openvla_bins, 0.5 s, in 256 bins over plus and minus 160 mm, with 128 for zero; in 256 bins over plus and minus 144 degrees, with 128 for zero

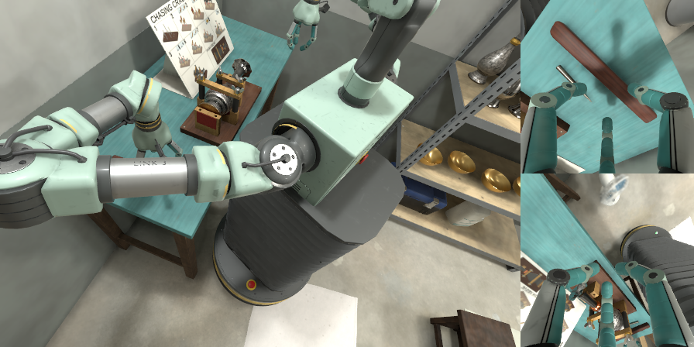R 137 -481 935, -18 53 83, 10 85 -52, 28, tips 0 -22 147, 19 11 147, -19 11 147. L -294 -41 725, -18 53 83, -48 69 -55, 68, tips 0 42 147, 36 -21 146, -36 -21 147. Base. Camera 1522, 18 -53 -83

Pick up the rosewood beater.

128 128 128 128 128 128 50 128 128 128 128 128 128 128 128 128 126 133 136 129 124 122 122 128 128 128 128 128 128 128 128 128 128 128 128
